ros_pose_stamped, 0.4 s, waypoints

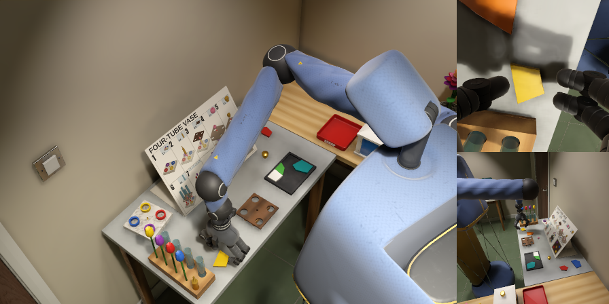R 447 219 43, 0 -1 -100, -89 -45 0, 51, tips 0 -38 165, 15 35 164, -15 35 164. Base. Camera -281 578 1460, 58 -32 -75, -53 -84 -5
pose: {position: {x: 0.4467, y: 0.2187, z: 0.0429}, orientation: {x: 0.851, y: -0.525, z: 0.001, w: 0.003}}
gripper: {position: 0.0508}
thumb: {thumb_x: 0.0000, thumb_y: -0.0382, thumb_z: 0.1653}
index: {index_x: 0.0152, index_y: 0.0350, index_z: 0.1641}
middle: {middle_x: -0.0152, middle_y: 0.0351, middle_z: 0.1644}
base: {forward: 0.0000, left: 0.0000, turn_left: 0.000}

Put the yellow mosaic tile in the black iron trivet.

pose: {position: {x: 0.4460, y: 0.2316, z: 0.0451}, orientation: {x: 0.916, y: -0.401, z: 0.000, w: 0.003}}
gripper: {position: 0.0471}
thumb: {thumb_x: 0.0000, thumb_y: -0.0369, thumb_z: 0.1609}
index: {index_x: 0.0152, index_y: 0.0327, index_z: 0.1603}
middle: {middle_x: -0.0152, middle_y: 0.0338, middle_z: 0.1605}
